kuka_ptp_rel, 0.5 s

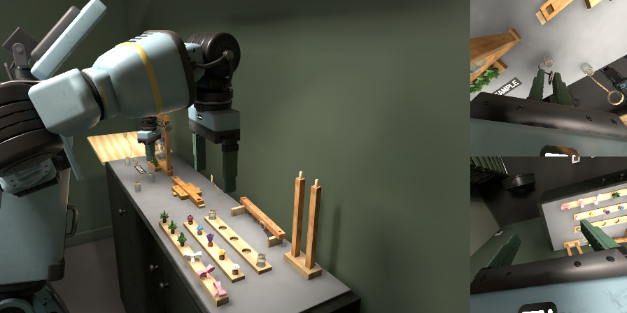R joints 24 115 5 99 118 -104 11, 310 -523 370, 0 0 -100, 1 100 0, 110. L joints 122 62 -119 104 -81 77 -9, 442 363 121, -2 -3 -100, -73 -68 3, 16. Torso joints 502. Base. Camera 46 -1070 602, 47 83 -31, 87 -49 1

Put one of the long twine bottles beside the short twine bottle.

R: PTP_REL {A1 0.05, A2 -0.02, A3 -0.03, A4 0.02, A5 -0.02, A6 -0.02, A7 0.01}
L: PTP_REL {A1 1.58, A2 0.44, A3 1.05, A4 -0.05, A5 1.09, A6 2.39, A7 -0.93}
L: GRIP(28.5)
